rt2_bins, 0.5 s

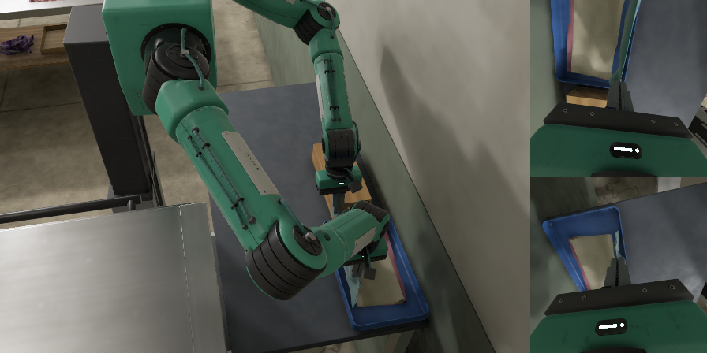R 448 -397 1003, 0 0 -100, -100 -8 0, 2. L 440 -202 1004, 3 -19 -98, -100 -7 -2, 2. Base. Camera 167 -1048 2126, 6 66 -75, 100 -10 0

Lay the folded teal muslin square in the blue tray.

0 141 130 100 129 110 128 249 142 129 101 128 112 131 254 128 128 128
